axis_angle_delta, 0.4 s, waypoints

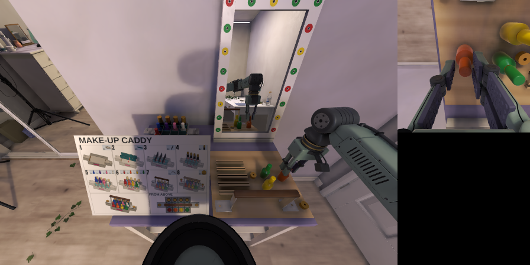R 518 -358 87, 0 0 -100, 0 100 0, 26. Base. Camera 238 0 554, 72 0 -70, 1 -100 0

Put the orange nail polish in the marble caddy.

position: 0.0 0.0 0.0; rotation: -0.05 -1.00 -0.02 0.5; gripper: 1.1
base: 0.0 0.0 0.0
